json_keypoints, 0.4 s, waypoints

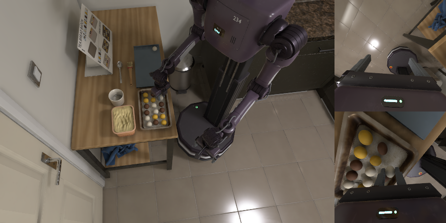R 334 -204 840, 0 0 -100, -100 1 0, 27. L 423 240 911, 0 0 -100, 0 -100 0, 110. Base. Camera 824 379 2014, -33 -36 -87, -74 68 1
{"right": {"points": [334.0, -204.3, 959.8, 357.5, -204.5, 839.8, 310.3, -204.2, 839.8]}, "left": {"points": [423.5, 240.0, 1031.3, 423.2, 175.4, 911.0, 422.9, 305.4, 911.5]}, "base": [0.0, 0.0, 0.000]}

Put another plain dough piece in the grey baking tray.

{"right": {"points": [333.5, -204.4, 939.2, 364.7, -204.7, 819.2, 302.5, -204.4, 819.1]}, "left": {"points": [423.7, 239.9, 1031.1, 423.5, 175.5, 910.8, 423.1, 305.5, 911.4]}}
